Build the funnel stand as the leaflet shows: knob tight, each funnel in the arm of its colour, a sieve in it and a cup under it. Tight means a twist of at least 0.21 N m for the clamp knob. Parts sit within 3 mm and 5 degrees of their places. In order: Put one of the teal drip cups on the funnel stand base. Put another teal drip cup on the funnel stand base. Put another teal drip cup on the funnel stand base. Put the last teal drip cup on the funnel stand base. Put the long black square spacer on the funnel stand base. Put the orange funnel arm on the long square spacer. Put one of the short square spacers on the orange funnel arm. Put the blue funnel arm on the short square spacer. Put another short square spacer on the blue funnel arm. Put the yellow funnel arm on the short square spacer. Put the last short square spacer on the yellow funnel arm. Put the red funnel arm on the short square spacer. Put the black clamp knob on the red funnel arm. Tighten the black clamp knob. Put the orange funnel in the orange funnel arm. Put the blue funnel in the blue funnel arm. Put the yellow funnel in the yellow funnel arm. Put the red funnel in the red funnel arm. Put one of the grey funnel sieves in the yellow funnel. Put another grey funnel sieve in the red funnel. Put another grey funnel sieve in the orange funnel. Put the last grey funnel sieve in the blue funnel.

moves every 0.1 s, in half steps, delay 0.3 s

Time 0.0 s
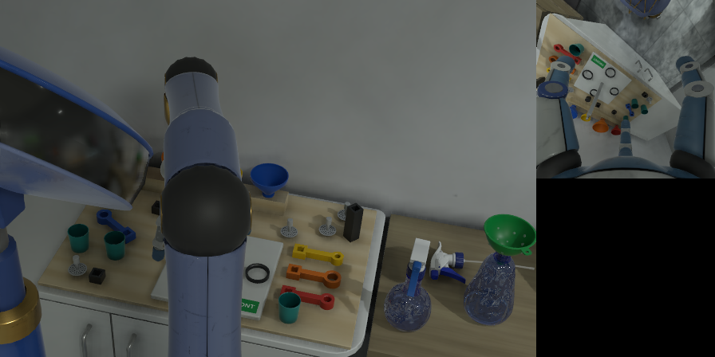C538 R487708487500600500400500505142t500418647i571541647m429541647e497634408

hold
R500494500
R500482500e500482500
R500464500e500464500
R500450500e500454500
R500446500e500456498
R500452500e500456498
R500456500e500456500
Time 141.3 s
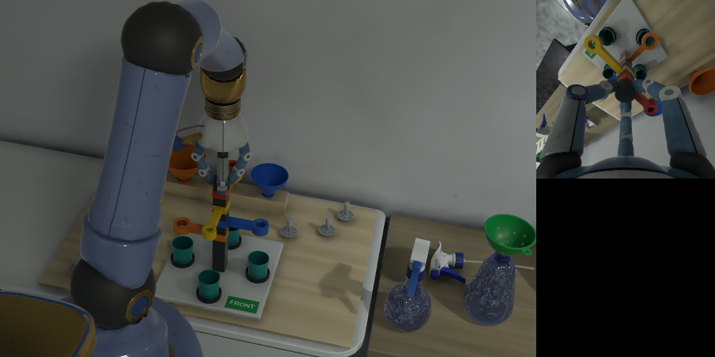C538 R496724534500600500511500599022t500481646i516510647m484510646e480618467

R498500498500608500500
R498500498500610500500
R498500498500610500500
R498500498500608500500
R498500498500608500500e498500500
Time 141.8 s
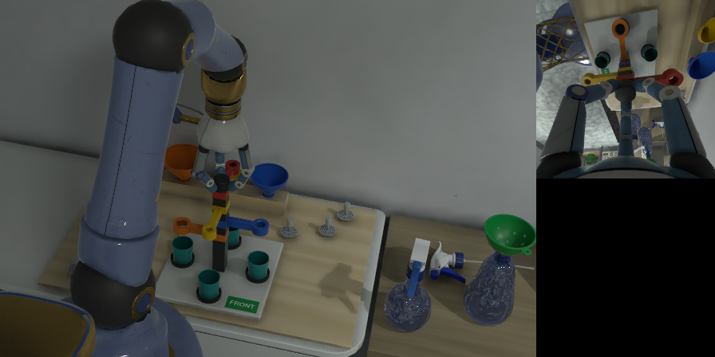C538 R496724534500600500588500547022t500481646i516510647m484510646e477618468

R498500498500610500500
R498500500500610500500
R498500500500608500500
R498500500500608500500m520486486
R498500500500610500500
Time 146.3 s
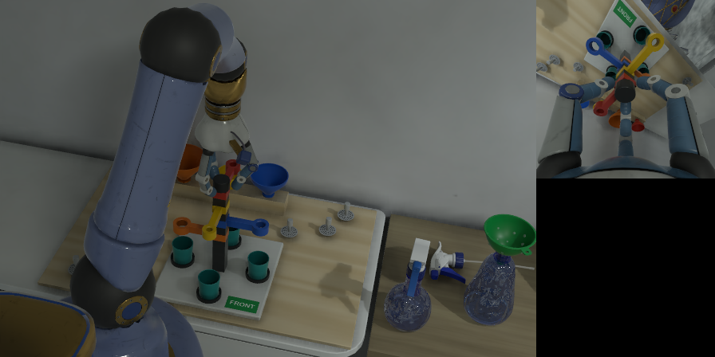C538 R496724534499600500400499502036t500474646i523513647m478513647e486619465

Rt500505500i495497500m504497500
Rt500510500
Rt500504500i495497500m505498500
Rt500499500i495497500m505497500
Rt500504498i495497498m505497498
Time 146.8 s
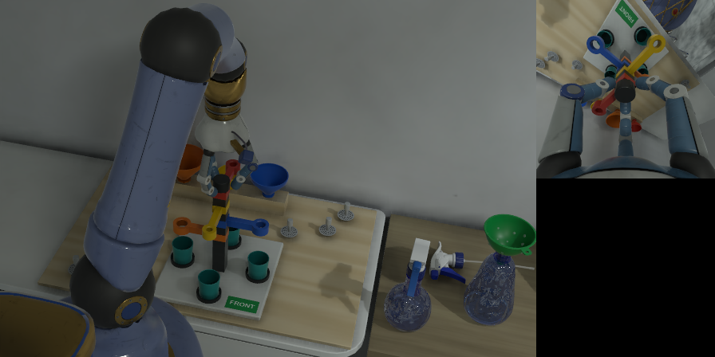C538 R496724534499600500400499502028t500479646i520511647m480511647e486619465

Rt500513495i487493493m513492493
Rt500519491i480489487m520488487
Rt500514494i485491491m515491491
R498498500500528500500m514490492
R498498498500572500500
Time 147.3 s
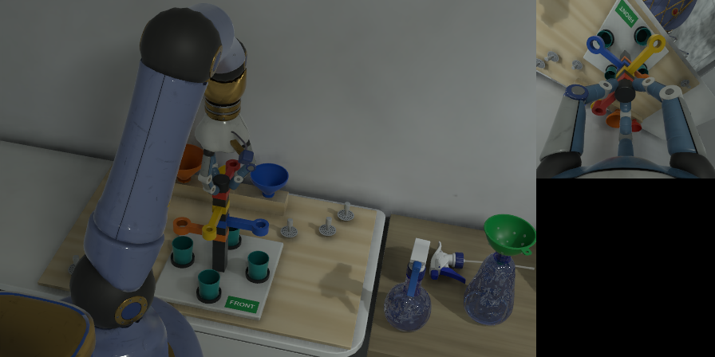C538 R496724534499600500400499502023t500480646i516510646m483510646e486619465

R500498498500604500500
R500498498500614500500t500515493i484490490m517489490
R500498500500614500500t500517492i482488489m519487488
R500498498500614500500t500518491i480487487m521486486
R500498498500614500500
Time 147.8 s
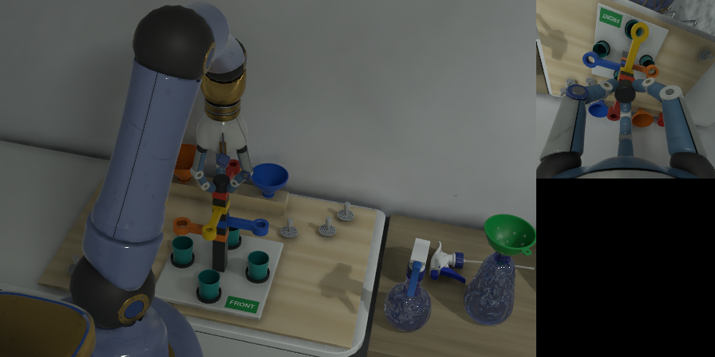C538 R496724534500600500421500561023t500481646i516510646m483510646e483619466

R500498498500614500500i480486487m520485487
R500498498500614502500
R500498498500614500500
R500498498500614500500
R500498498500616500500
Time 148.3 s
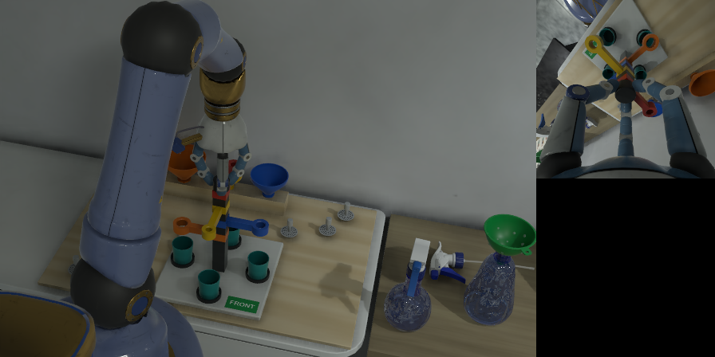C538 R496724534500600500511500599022t500481646i516510646m483511646e480618467

R500498498500616500500
R498498498500614500500
R498498498500614500500m519483487e496498498
R498498498500614500500
R498498498500614500500
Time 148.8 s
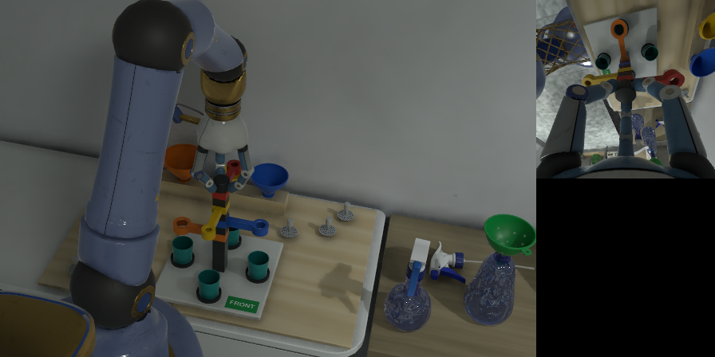C538 R496724534500600500590500543022t500481646i517509646m484511646e477618468

R498498498500616500500
R498498500500616500500i477489486m517482487
R500498500500614500500
R500498500500614500500t500515493i479492489m512482490
R500498500500614498500t500517492i477491487m514481488
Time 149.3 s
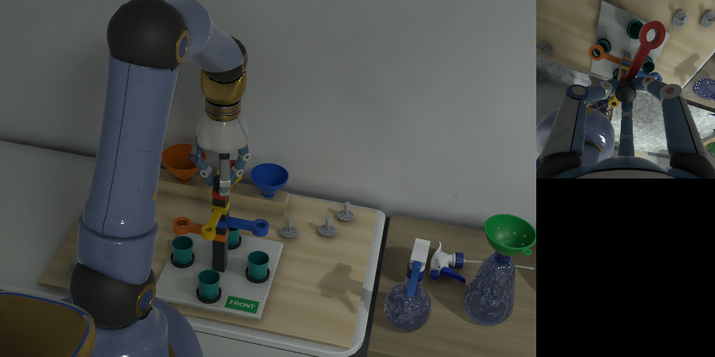C538 R496724534499600500589501454023t500481646i518508646m485512646e476618468

R500498500500596498500t500518491i475492486m515480487
R502500500500472500500i471495486m513485490
R504500498500436502500t500518491i469498486m512483490
hold
Ri474494486m517487489
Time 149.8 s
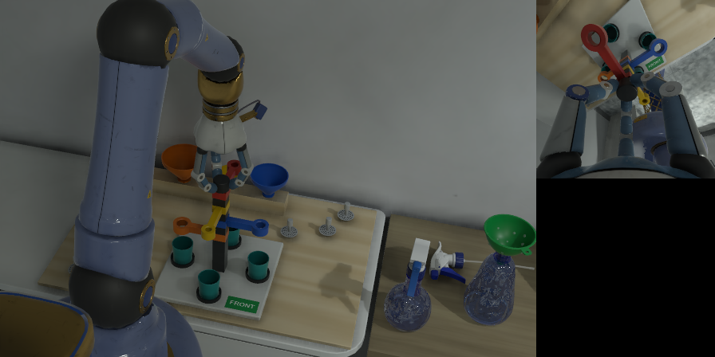C538 R495724534500600500535500406022t500481646i521504646m485508645e474618469

hold
Rt500512494i484494492m512492493
Rt500503499i496499499m503498499
Rt500499500i500501500m499500500
Rt500499500i501501500m499500500
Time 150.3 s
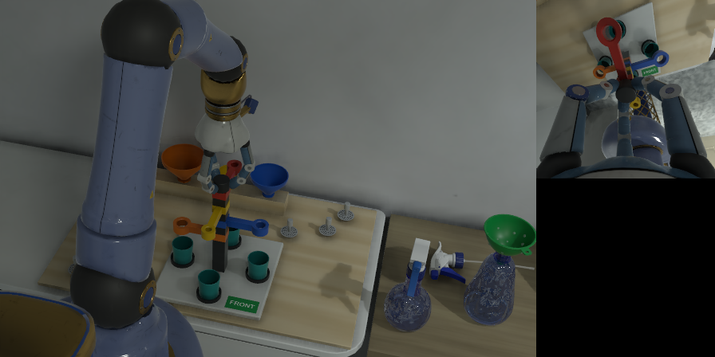C538 R496724534499600500549501413022t500481646i518507646m482506645e474618469

R500500498500488500500t500499500i501502500m498501500
R500500498500454500500t500498500i501502500m498501500
R500500500500420500500t500497499i502502499m497502500
R500500500500402500500m498501500
R500500500500400500500t500499500
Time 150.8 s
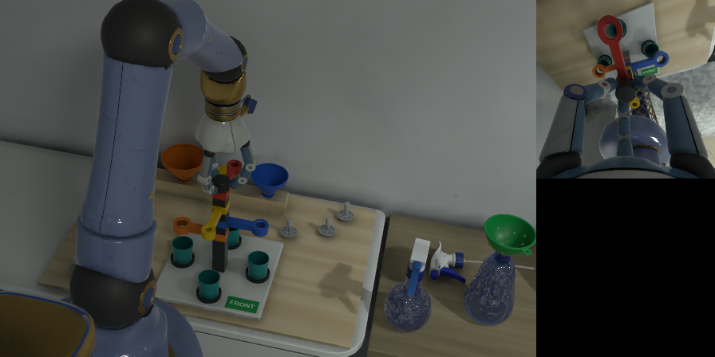C538 R496724534499600500554501416028t500478647i521508647m481507645e474618469

R500500500500400500500i501501500
R500500500502400500500i500502501m499502501
R500500500502400500500t500499500i500502501m499503501
R500500500500412500500i500502501m499503501
R500500500500448500500
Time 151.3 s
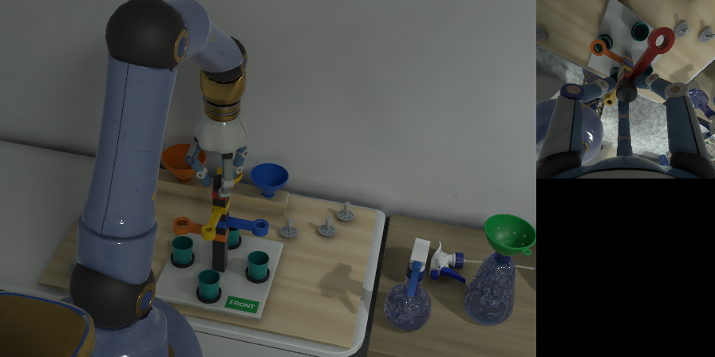C538 R495724534499600500600501496033t500475646i523510646m478509646e476618468

hold
Ri501501500m500501500
hold
Rt500503500i497498500m504499500
Rt500509500i495497500m505498500
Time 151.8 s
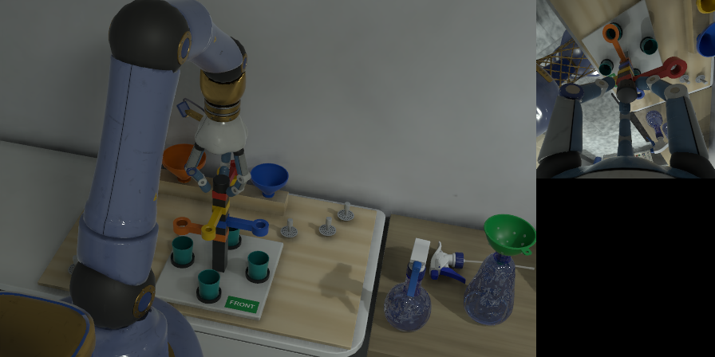C538 R495724534499600500593501536035t500474646i522513647m478512647e477618468

Rt500507500i496498500
Ri496498500m505498500
Ri498499499m502499499
Rt500508497i489494495m510494495
Rt500515493i481489490m518489490
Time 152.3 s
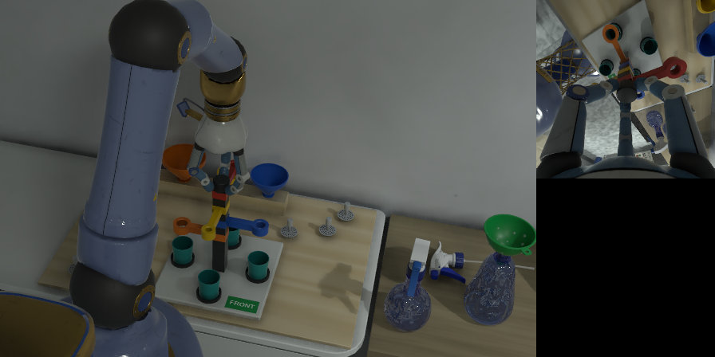C538 R495724534499600501593501536026t500480647i519511647m482511647e477618468

Rt500518490i477487486m522487486
hold
Rt500517491i478488487
R502498500500502500500
R500498500500512500500
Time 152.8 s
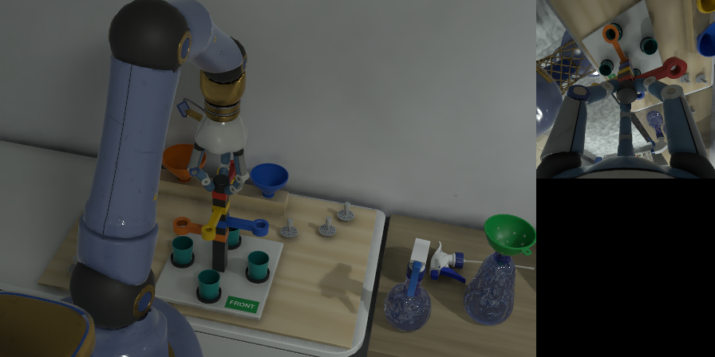C538 R495724534499600500593501536022t500482646i518510646m483510646e477618468

R500498500500520500500
R500498500500522500500
R500498500500522500500
R500498500500524500500i476491488m520485487
R500498500500524502500
